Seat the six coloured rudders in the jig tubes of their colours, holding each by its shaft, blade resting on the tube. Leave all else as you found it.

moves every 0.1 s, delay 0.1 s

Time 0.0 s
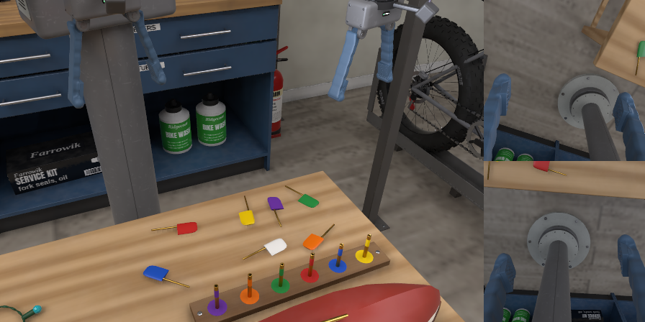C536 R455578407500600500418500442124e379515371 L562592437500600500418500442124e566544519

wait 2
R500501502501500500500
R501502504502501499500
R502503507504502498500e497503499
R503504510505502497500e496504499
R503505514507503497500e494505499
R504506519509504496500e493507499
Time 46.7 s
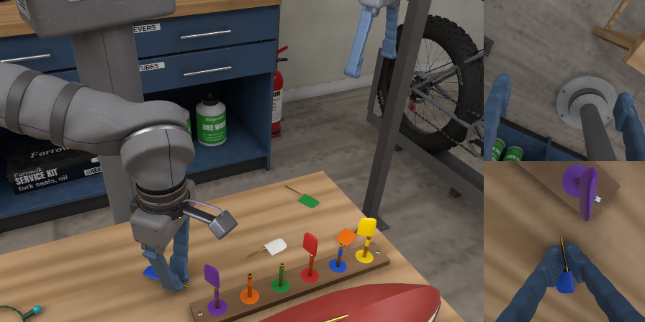C536 R478633356500600500465500406002e400545374 L571588456500600500428500431124e567539538

R506502522500483500500
R506502531500475500500
R505502538500469500500
R502502539501466500500
R498502540501465500500
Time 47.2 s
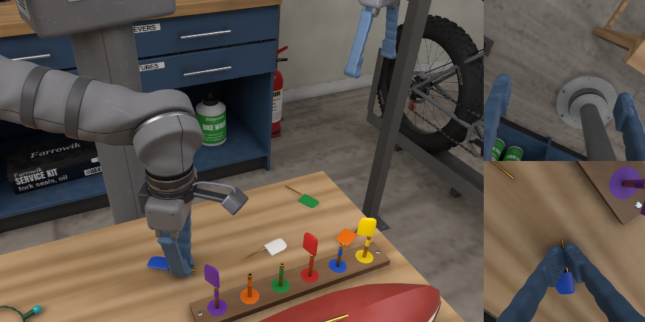C536 R480633362500600499484499401000e400545374 L571588456500600500428500431124e567539538

R494502539501464500500
R490502537501463500500
R487502534501462501500
R483502532501462501500
R480502529500461500500
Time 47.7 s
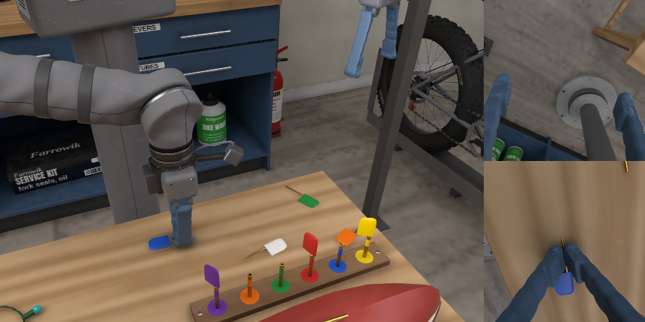C536 R478633379500600500540500408001e397547374 L571588456500600500428500431124e567539538

R478502526501461500500
R475502523500460500500
R473502520501459501500
R471502516500459501500
R470502511500459501500
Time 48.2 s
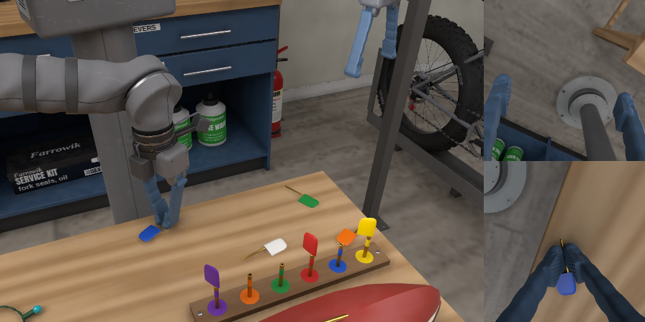C536 R469633390501600499583499445001e389549373 L571588456500600500428500431124e567539538

R469502508500459501500
R469502504500458501500
R470502501500459501500
R474502498500464501500
R480501497500473502507
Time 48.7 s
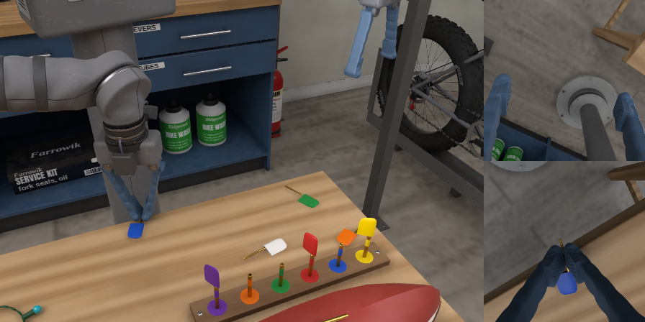C536 R457633394501600500600499501001e378551373 L571588456500600500428500431124e567539538

R488497497500486501500
R493492497500500501500
R497490498501521500500
R499491499501540500500
R498494499500554500500
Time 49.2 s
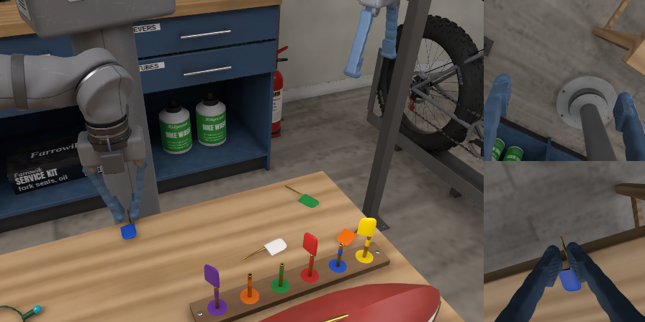C536 R452632393500600500598500517013e373550372 L571588456500600500428500431124e567539538

R498496499500559500500
R498497500500561501500
R497498501500561501500
R498499502500561500500
R498500503500561500500
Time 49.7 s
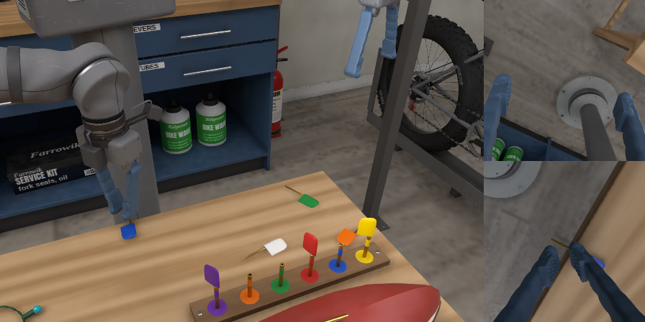C536 R451630393500600500580500440013e373546372 L571588456500600500428500431124e567539538

R499500503499560502500
R499499503499560506500
R500500503499559513500
R500499503501557518500
R500499503504556522500
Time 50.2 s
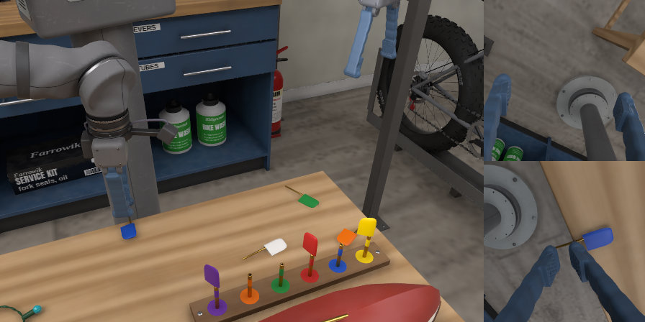C536 R450630394494600500506501400013e377542371 L571588456500600500428500431124e567539538

R500499503507555523500
R502499503511555523500
R503499503515554521500
R503499503521552520500
R504499503524549517500
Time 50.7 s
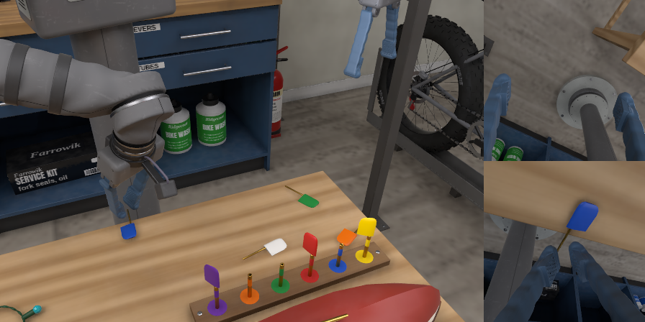C536 R450630395473594522438501421013e392537372 L571588456500600500428500431124e567539538

R504500502523539513500e497523502
R504500501519528509500e493526502
R502501501512516505500
hold
hold
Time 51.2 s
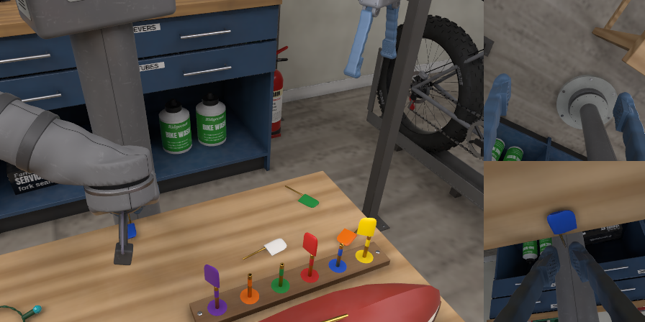C536 R452630396480574565404500471013e392545372 L571588456500600500428500431124e567539538

hold
hold
R499504500500496499500
R499508499500493500500
R499510499500493500500
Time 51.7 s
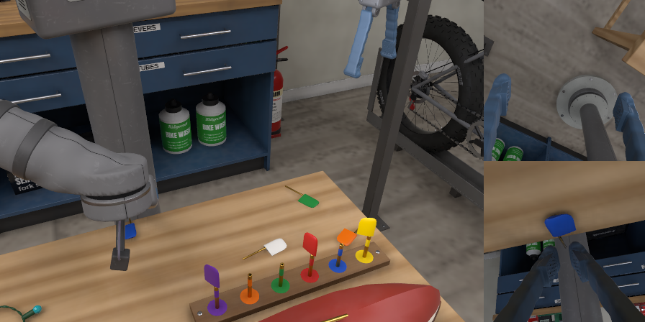C536 R452630396480573566404500471013e392546373 L571588456500600500428500431124e567539538

R499509499
hold
hold
R500501500
R500501500500500500487
hold
